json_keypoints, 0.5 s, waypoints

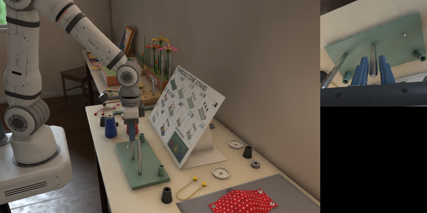R 381 -175 122, 0 0 -100, 31 95 0, 19. Base. Camera 159 -901 576, 38 83 -41, 91 -41 1
{"arm": {"points": [381.0, -174.9, 242.4, 375.4, -193.4, 122.3, 387.5, -156.4, 122.4]}, "base": [0.0, 0.0, 0.000]}

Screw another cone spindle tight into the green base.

{"arm": {"points": [381.2, -174.0, 242.1, 394.1, -189.9, 122.3, 369.3, -159.8, 122.0]}}
